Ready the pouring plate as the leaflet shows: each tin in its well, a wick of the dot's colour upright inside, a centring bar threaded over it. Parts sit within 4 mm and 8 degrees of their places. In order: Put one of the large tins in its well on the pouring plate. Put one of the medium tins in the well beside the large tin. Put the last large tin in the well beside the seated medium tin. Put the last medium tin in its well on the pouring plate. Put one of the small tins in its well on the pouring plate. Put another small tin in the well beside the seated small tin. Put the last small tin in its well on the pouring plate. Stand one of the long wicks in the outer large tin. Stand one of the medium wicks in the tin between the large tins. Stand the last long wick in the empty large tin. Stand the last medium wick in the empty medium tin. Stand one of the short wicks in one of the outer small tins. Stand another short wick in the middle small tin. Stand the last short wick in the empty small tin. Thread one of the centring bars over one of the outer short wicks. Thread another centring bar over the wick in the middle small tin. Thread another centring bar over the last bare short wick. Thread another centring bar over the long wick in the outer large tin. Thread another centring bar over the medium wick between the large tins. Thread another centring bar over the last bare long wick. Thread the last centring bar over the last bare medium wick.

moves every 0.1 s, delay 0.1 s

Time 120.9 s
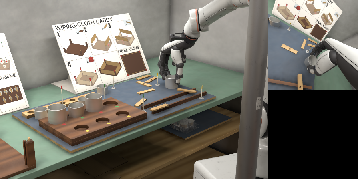C520 R540640673500600500448500585050t522531677i534601678m509601678r486557594l469555584e596539557

Rt500500499i500499500m500495500
Rt500503499i500499500m500499500
Rt501508498i500498499m500498499r500500497l501501498
R501496500t501513498i499496499m500498498r500500496l501501496
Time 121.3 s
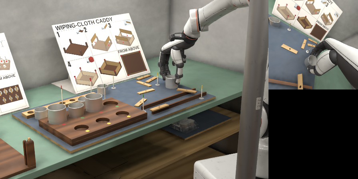C520 R540640673500600501448500585047t521531677i534599678m509599678r486557594l470555584e596539557

R500492499i499495499m500496498r500500496
R495486494t500510498r500500496l501501496
R488482487m500495499r500500496l501501497
R478482477500499500500r500500496l501501497
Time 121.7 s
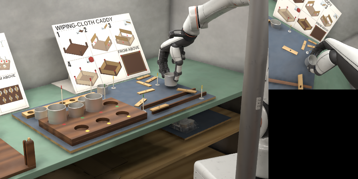C520 R538636671500600500448499586045t522534676i533600678m509599678r486557588l470557580e596539555

R470486468500497500500t501509499r499501496l500501497
R465490463500496500500
R463493462499496500500r499501496l500501497
R463495463499496500500
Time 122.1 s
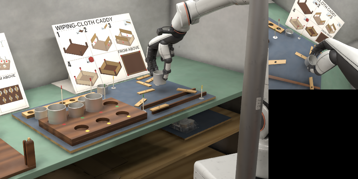C520 R524630658500600501445499583045t522533677i533599678m509599678r486558584l470558576e598538548

R464495462499496500500r500501497l500501497
R464495462499497501500
R463495462499497501500r500502498
R463495462499496501500
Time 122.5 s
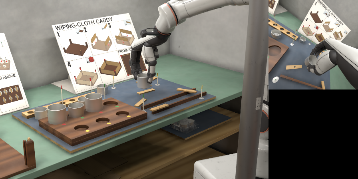C520 R508629642500600501441500581045t522533677i533600678m509599678r486559581l469559573e599538544

R463495462499496501500
R463496462499496501500r499502499
R464498463499496500500
R466501465499496500500
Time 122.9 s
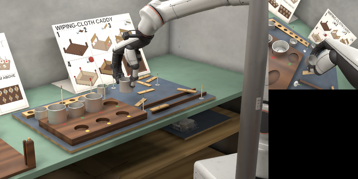C520 R491627625500600501437500577045t522533677i533600678m509599678r486561580l469559573e598538544

R470504469499497501500
R479508477
R489509487
R496508495
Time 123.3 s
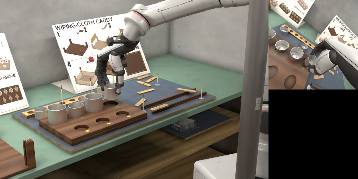C520 R480629614501600501434500575045t522533677i533600678m509599678r485561580l469559573e594538545

R499506499
hold
hold
hold
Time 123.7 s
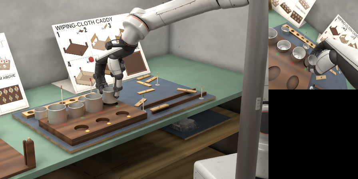C520 R479632613500600500434500575045t522533677i533600678m509599678r485561580l469559573e593538546

hold
R501500499
R502502499
R502503499
R501503500t499509498i500495499
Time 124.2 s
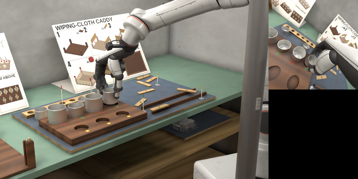C520 R479633613500600500434500575045t522533677i533600678m509599678r485561580l469559573e593538546

R500506500
R501509500
R502508499
R502504500
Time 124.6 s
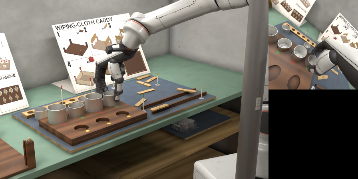C520 R479636613500600500434500575045t521533676i534599678m509599678r485561580l469559573e592539546

R501502500
hold
hold
Rt501510498
Rt501507499i499496499m500497499
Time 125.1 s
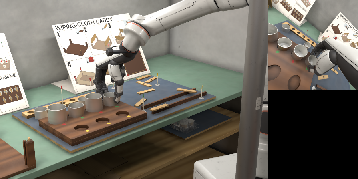C520 R479637613500600500434500575045t521533676i534599678m509599678r485561580l469559573e592539546

Rt500502500i500499500m500499500
R501500500t500499500i500501500m500501500
Rt500499500
Rt500498500i500502500m500502500
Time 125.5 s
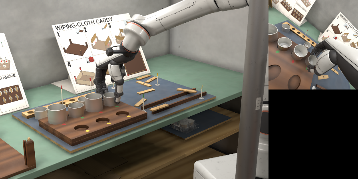C520 R479637613500600500434500575047t521531677i534600678m509600678r485561580l469559573e592539546

Rt500498500i500503500m500503500
Rt500496500i500504500m500504500
Rt500497500m500504500r500499502l500499502
R501498500r501496505l501497504
R501491500r500497509l500498504
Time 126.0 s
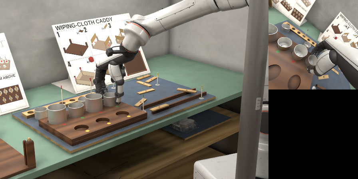C520 R479637613500600500434500575055t521528677i534604678m509604678r485561580l469559573e592539546

R501482500t501502500i500499500m500499500r500500506l501498507
R500469502r500500504
R499462507r500500503l501500504
R495472523r500500503l501500502
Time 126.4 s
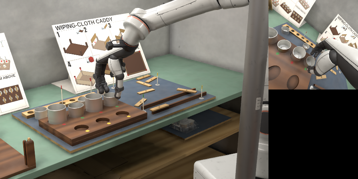C520 R479630613500600500434500575054t521529677i534604678m509604678r486558588l469556580e594538545

R491488540r500500503l501500503
R489503550r500500503
R489508552
R489510551r500499502
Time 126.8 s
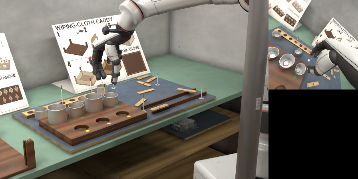C520 R475623628501600499434501575053t521529677i534603678m509604678r486558592l470556584e586540551

R489511551
R490513547
R491515540
R495516526
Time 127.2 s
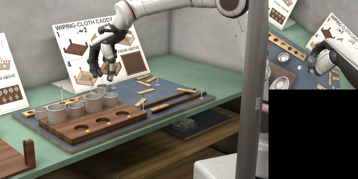C520 R470628649501600499434502575053t521529677i534603678m509604678r486557594l470556584e575545564

R498515512
R500510504
R501506501
hold
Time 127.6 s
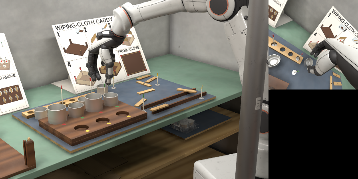C520 R469635656501600499434501575053t521529677i534604678m509604678r486557594l470556584e570548569

hold
R501499499
hold
R501500499
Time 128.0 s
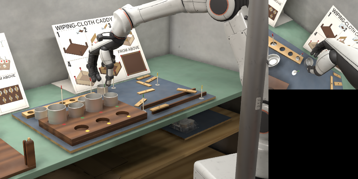C520 R469636656500600500434500575053t521529677i534604678m509604678r486557594l470556584e571548569

R501505499
R501510499
R501513500
R501512500t500503500i500497500m500497500
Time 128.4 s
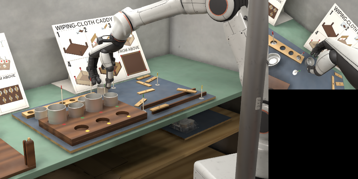C520 R468639656500600500434500575053t521529677i534604678m509604678r486557594l470556584e570548569

R501509499t500505500i500495500m500495500
R501505499t500505500m500495500
Rt500504500i500495500m500495500
Rt500504500i500495500m500495500
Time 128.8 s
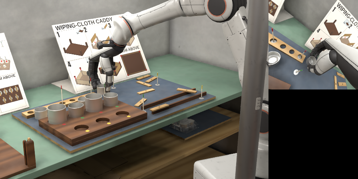C520 R468643656500600500434500575044t522534677i534599678m509599678r486557594l470556584e569549570

Rt500504500i500495500m500495500
Rt500504500i500495500m500495500
Rt500501500i500499500m500499500
Rt500505499i499499500m500498499r500500499l500500499
R501496499t500510498i499497499m500497498r500500496l500500496
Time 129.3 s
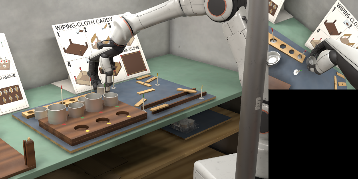C520 R468643656500600500434500575038t522536677i534594678m509595679r486557594l470556584e569549570

R501491499t501511497i499496499m500495498l501500496
R501480499r500500496l501501496
R501471497t501511498i499494499m500494499r500500496l501501496
R501461490m500494498r500500496
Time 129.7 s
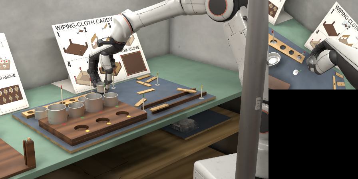C520 R468639656500600500434500575036t522537676i534594678m509595678r486557590l470556580e570548569

R499455481r500501496l500501497
R498461468r500501496l500501497
R497474456
R496487449r500501496l500501497
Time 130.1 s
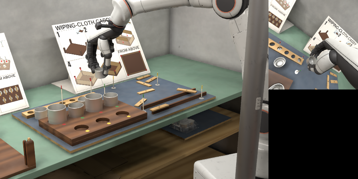C520 R468622648499600500434499575036t522537677i533594678m509594678r486557585l470558576e575545563

R496496447
R495502444
R495502444r499502498l500501499
R496503446
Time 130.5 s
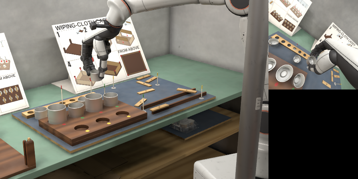C520 R465619625499600501434499575036t522537677i533594678m509594678r486558581l469559573e581541553

R496503446
R496503445
R495503445
R495503446
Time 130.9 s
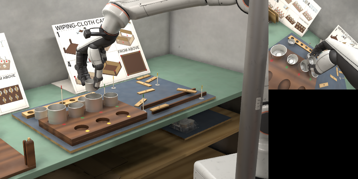C520 R463621602500600501434499575036t522537677i533594678m509594678r486560580l469560572e586539547

R496504446
R496505446
R496508448
R496516453
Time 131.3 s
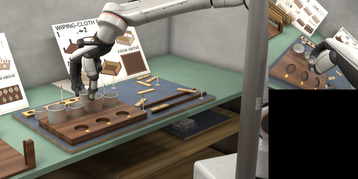C520 R460622579499600501434499575036t522537677i533594678m509594678r486560580l469560572e587539543

R496522461
R498523475
R500518489
R501512498
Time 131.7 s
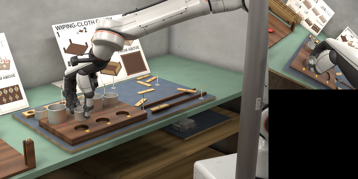C520 R458630562500600501434499575036t522537677i533594678m509594678r486560580l469560572e584540541

R501507501
hold
hold
hold
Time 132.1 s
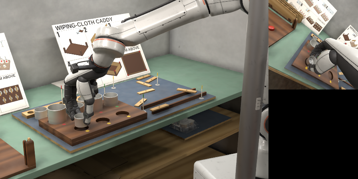C520 R458634561500600500434500575036t522537677i533594678m509594678r486560580l469560572e583540541

hold
hold
hold
R501499501
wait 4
R501500500500500501500
hold
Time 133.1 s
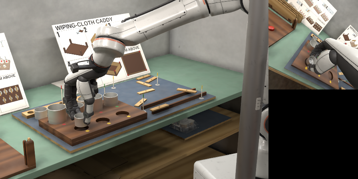C520 R458634562500600500434500575036t522537677i533594678m509594678r486560580l469560572e583540541

R501500500499500501500
R501500500
R501501501
R501501500499500501500
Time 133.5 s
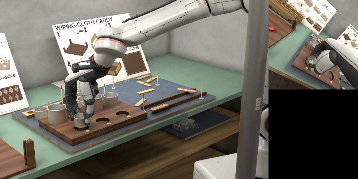C520 R458635561499600499434500575036t522537677i533594678m509594678r486560580l469560572e584540541

hold
R501500500499500501500
R501502501
R501506501
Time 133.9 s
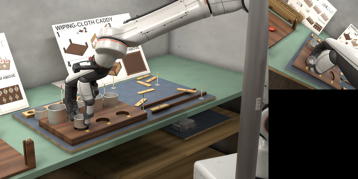C520 R458635561498600498434500575036t522537677i533594678m509594678r486560580l469560572e584540541

R501508500
R501507500
R501505500t499511497i500495498m499496499r500502499
hold
